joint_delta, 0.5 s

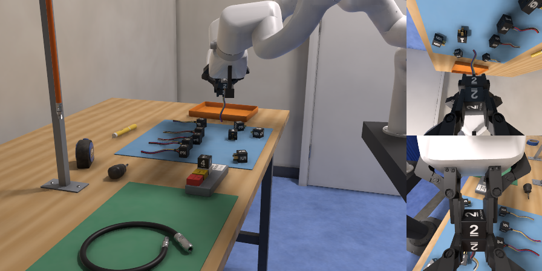R joints 19 42 -18 76 67 83 -117, 663 -70 169, -14 80 -59, 98 17 0, 29. L joints 7 31 20 92 50 40 89, 656 -34 201, 15 -74 -66, 98 19 1, 27. Camera 538 1186 415, 14 -94 -30, -99 -15 0

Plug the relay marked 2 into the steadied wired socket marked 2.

R500499500500499500502471 L510493487493473512529518
